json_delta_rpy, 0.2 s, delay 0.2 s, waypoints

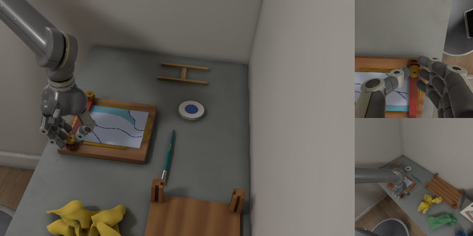R 481 -42 67, 0 0 -100, -90 43 0, 18, tips 0 -21 176, 30 16 177, 0 21 178, -30 17 177. Base. Camera 474 -864 905, 26 67 -69, 95 -30 6

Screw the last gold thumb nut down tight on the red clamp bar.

{"arm": {"position": {"x": -2.5, "y": -0.4, "z": -3.1}, "rotation": {"roll": 0.2, "pitch": -0.1, "yaw": -60.3}, "grip": 0.02, "thumb": {"thumb_x": 0.0, "thumb_y": 4.1, "thumb_z": -1.0}, "index": {"index_x": 0.0, "index_y": 0.3, "index_z": 0.1}, "middle": {"middle_x": 0.0, "middle_y": -7.0, "middle_z": -2.0}, "ring": {"ring_x": 0.0, "ring_y": 0.2, "ring_z": 0.1}}, "base": {"forward": 0.6, "left": 0.0, "turn_left": 0.0}}
